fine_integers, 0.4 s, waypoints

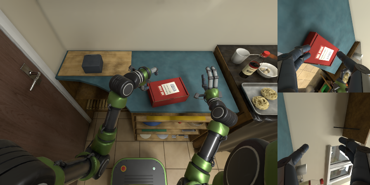R 545 -352 206, 95 7 30, -31 14 94, 80, tips 0 -49 145, 12 47 147, -12 48 147. L 530 -65 172, 45 -39 -81, 52 -62 59, 69, tips 0 44 145, 12 -43 147, -12 -43 147. Base. Head 0 57. Camera 102 -1 717, 54 0 -84, 0 -100 0
54502,-35240,20650,8511,10780,12642,7967,0,-4922,14503,1151,4742,14669,-1151,4769,14651,52992,-6520,17190,23850,9155,3948,6926,0,4361,14533,1151,-4279,14661,-1152,-4270,14691,0,0,0,-12,10000

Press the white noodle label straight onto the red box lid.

done
